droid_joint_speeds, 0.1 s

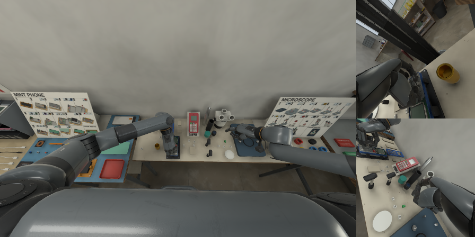R joints 17 96 -70 119 20 -6 50, 417 -327 133, -1 1 -100, 83 56 0, 0, tips 36 77 94, 30 110 121, 6 40 65, -13 37 60. L joints 36 32 -65 87 88 -83 -122, 379 49 34, 1 -22 -97, 98 17 -3, 3, tips 17 -32 108, 25 -58 109, 6 -44 67, -13 -42 60. Torso joints 774. Base. Camera 121 1 757, 56 1 -83, 2 -100 0

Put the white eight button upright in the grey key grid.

[0.00, 0.00, 0.00, 0.00, 0.00, -0.01, 0.00, 1.00, 0.000, 0.000, 0.000, 0.000, 0.000, 0.000, 0.000, 0.000, 0.000, 0.000, 0.000, 0.000, -0.08, 0.16, 0.16, 0.11, 0.09, 0.08, 0.06, 0.93, 0.000, 0.000, 0.000, 0.000, -0.010, 0.000, 0.000, 0.000, 0.020, -0.002, 0.003, 0.032, 0.000, 0.000, 0.000, 0.00]
